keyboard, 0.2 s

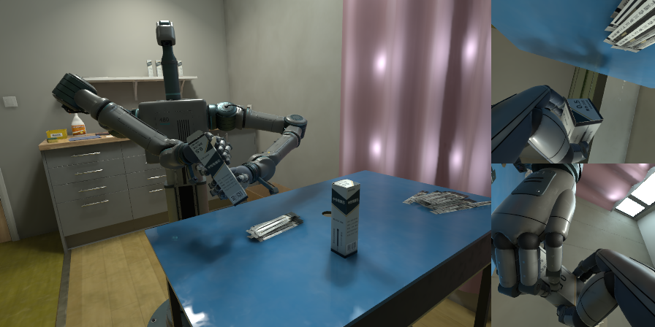R -76 151 637, 26 18 -95, 87 -47 15, 38, tips 15 18 122, 21 70 123, 4 70 123, -12 70 119, -28 69 108. L -53 211 650, -3 -37 -93, 87 -47 16, 38, tips 15 -18 122, 20 -71 122, 4 -71 123, -13 -71 120, -28 -68 108. Camera 357, -1 23 97, 100 6 0

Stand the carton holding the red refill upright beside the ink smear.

R> x15 L> x15 thumb -1 4 1 index 0 -2 0 middle 0 -1 0
